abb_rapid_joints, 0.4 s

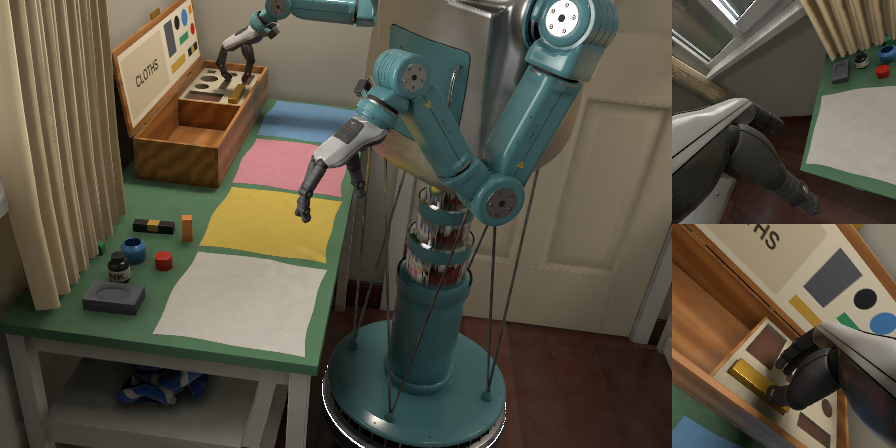R joints -49 23 65 107 56 -54 3, 117 -653 851, 0 0 -100, 70 -72 0, 26, tips 14 28 124, 21 68 125, 4 69 125. L joints 21 -3 -23 131 -12 -110 16, 431 116 949, 0 0 -100, -100 0 0, 96, tips 15 12 123, 21 -106 124, 4 -106 125. Torso joints 318. Base. Camera 1072 846 1493, -57 -64 -52, -77 63 7
T_ROB_R: MoveAbsJ [-49.4,22.9,65.4,107.4,55.8,-54.0,3.5], vmax, fine, tool0;
T_ROB_R: g_MoveTo 26.1;
T_ROB_R: Set_thumb [14.3,27.7,124.1];
T_ROB_R: Set_index [20.8,68.4,125.2];
T_ROB_R: Set_middle [4.2,69.2,125.5];
T_ROB_L: MoveAbsJ [21.1,-2.9,-23.3,130.6,-12.0,-110.2,16.5], vmax, fine, tool0;
T_ROB_L: g_MoveTo 96.0;
T_ROB_L: Set_thumb [15.2,12.0,123.1];
T_ROB_L: Set_index [21.2,-105.6,124.2];
T_ROB_L: Set_middle [4.1,-106.2,125.3];
Set_torso [318.5];
Set_base [0.0,0.0,0.0];

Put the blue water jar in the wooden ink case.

T_ROB_R: MoveAbsJ [-48.4,23.6,63.5,113.7,51.8,-57.0,8.0], vmax, fine, tool0;
T_ROB_R: g_MoveTo 61.2;
T_ROB_R: Set_thumb [15.3,8.6,124.1];
T_ROB_R: Set_index [20.8,85.1,125.2];
T_ROB_R: Set_middle [4.2,84.9,125.5];
Set_base [-0.2,-0.2,0.0];
